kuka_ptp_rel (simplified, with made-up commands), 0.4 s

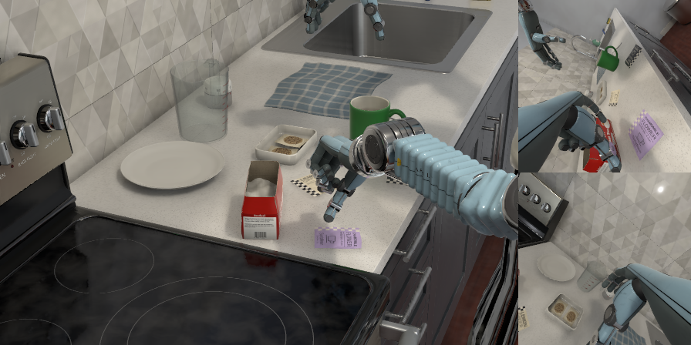R joints 57 64 -50 141 39 -92 81, 454 -127 1170, 0 0 -100, 100 0 0, 108, tips 16 23 126, 25 155 127, 7 155 127, -11 156 122, -28 156 103. L joints -11 62 -18 131 49 -33 -35, 371 185 991, 42 22 -88, -46 89 0, 47, tips 16 -39 128, 16 -135 128, 7 -69 81, -10 -63 71, -21 -61 62. Torso joints 548. Camera -54 1335 1684, 38 -80 -47, -91 -42 -3

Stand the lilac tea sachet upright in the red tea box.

R: PTP_REL {A1 0.01, A2 0.00, A3 0.00, A4 0.06, A5 0.00, A6 -0.05, A7 0.03}
L: PTP_REL {A1 -0.42, A2 0.67, A3 -4.94, A4 -2.06, A5 0.55, A6 5.68, A7 -6.12}
L: GRIP(47.2)
L: SET_thumb({thumb_x 0.0, thumb_y -1.6, thumb_z 0.2})
L: SET_index({index_x 0.0, index_y -1.3, index_z 0.3})
L: SET_middle({middle_x -1.0, middle_y 0.2, middle_z 0.5})
